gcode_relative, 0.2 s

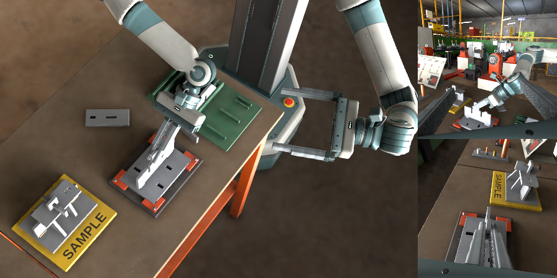R 743 105 109, 74 -2 -67, -3 -100 0, 8. L 584 355 346, 39 -92 -7, -90 -40 19, 128. Camera 1288 521 1477, -43 -21 -88, -56 83 8

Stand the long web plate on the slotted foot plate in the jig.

T1 G91 G1 X-0.2 Y2.9 Z-0.8 A0.0 B0.0 C0.0 S0.0
